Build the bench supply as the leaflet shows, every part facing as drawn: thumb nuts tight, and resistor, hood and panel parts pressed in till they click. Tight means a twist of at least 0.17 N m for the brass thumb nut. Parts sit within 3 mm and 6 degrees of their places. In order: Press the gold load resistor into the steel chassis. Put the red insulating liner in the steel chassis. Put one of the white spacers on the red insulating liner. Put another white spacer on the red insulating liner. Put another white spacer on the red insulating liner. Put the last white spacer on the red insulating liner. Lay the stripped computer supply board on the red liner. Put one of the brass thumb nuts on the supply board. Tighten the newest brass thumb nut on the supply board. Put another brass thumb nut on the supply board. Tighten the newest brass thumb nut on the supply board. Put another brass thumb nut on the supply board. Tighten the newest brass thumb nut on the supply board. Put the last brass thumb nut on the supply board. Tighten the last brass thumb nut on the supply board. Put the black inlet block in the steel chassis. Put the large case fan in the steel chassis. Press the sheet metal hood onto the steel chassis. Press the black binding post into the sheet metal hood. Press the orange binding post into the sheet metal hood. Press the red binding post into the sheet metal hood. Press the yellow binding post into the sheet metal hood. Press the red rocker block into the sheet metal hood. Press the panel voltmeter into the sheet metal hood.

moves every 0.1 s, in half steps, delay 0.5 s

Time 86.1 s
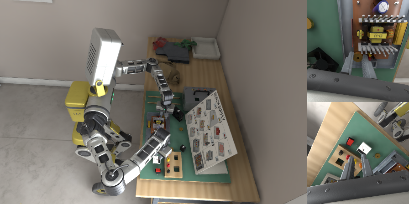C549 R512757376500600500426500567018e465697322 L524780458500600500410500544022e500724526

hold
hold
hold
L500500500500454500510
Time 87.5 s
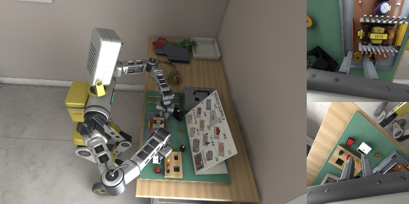C549 R512757376500600500426500567018e465697322 L524780458500600500400500501028e499725526

L500500500500620500493e502488500
L500500500500622500504
L500500500502622500500
L500500500502620500500
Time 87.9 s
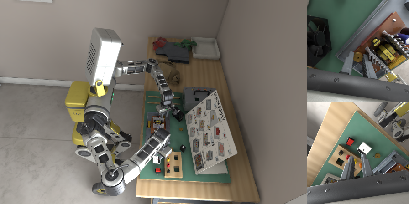C549 R512757376500600500426500567018e465697322 L524780458500600500406500466023e499726526

L500500500500604502510e502490498
L500500500500522502506
L502500500500432500500
L500500500500388498500
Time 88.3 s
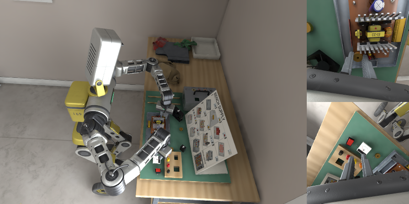C549 R512757376500600500426500567018e465697322 L524780458500600500414500552023e500724526

L500500500500380500500e500504498
L500500500500380500500
L500500500500378500500
L498500500500380500500
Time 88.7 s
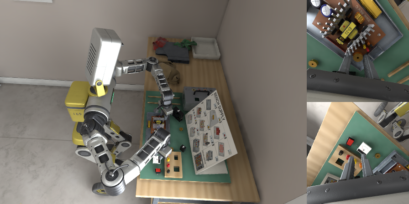C549 R512757376500600500426500567018e465697322 L524780458500600500441499581029e500723526

L500500500500396500488
L500500500500478500500
L500500500500568500500e502488500
L500500500500612500500
